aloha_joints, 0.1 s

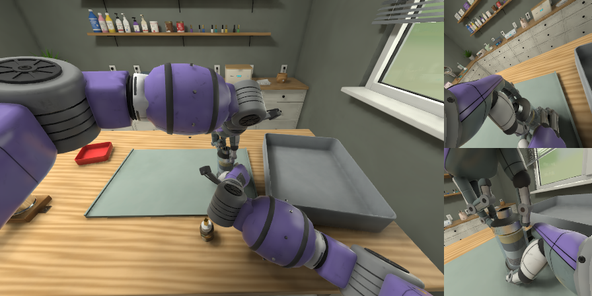R joints 68 18 -64 105 -15 -89 129, 589 -4 30, 64 40 -65, 60 -79 10, 57, tips 16 10 124, 24 77 126, 7 87 125, -10 43 56. L joints 129 10 -103 85 66 -88 103, 588 -7 123, 0 0 -100, -89 -46 0, 51, tips 16 -13 124, 24 -79 125, 7 -79 125, -10 -40 63. Torso joints 416. Base. Head 1 35. Camera 179 1 434, 81 1 -58, 1 -100 0
[2.255, 0.183, -1.790, 1.484, 1.156, -1.543, 1.795, 0.53, 0.016, -0.013, 0.124, 0.024, -0.079, 0.125, 0.007, -0.079, 0.125, -0.010, -0.040, 0.063, 1.191, 0.314, -1.111, 1.840, -0.263, -1.549, 2.257, 0.59, 0.016, 0.010, 0.124, 0.024, 0.077, 0.126, 0.007, 0.087, 0.125, -0.010, 0.043, 0.056, 0.416, 0.000, 0.000, 0.000, 0.013, 0.619]

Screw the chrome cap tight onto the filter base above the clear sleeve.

[2.255, 0.336, -1.779, 1.618, 1.121, -1.270, 1.409, 0.38, 0.016, -0.031, 0.122, 0.023, -0.070, 0.124, 0.006, -0.069, 0.123, -0.010, -0.041, 0.061, 1.191, 0.313, -1.115, 1.834, -0.266, -1.548, 2.256, 0.43, 0.014, 0.038, 0.119, 0.023, 0.064, 0.123, 0.007, 0.071, 0.122, -0.010, 0.042, 0.056, 0.416, 0.000, 0.000, 0.000, 0.012, 0.617]
